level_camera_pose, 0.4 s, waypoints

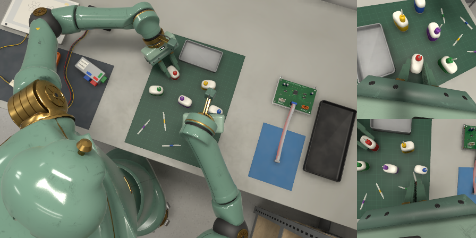R 79 885 176, 19 92 34, 98 -17 -9, 4. L -33 959 354, 37 79 -48, -78 -1 -62, 29. Camera 985, -1 98 19, 100 1 0
R520721294519592534598483491004 L492740338537579452422499438029

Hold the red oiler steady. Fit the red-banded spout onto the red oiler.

R509717311533568565594481473000 L492740338537579452422499438025
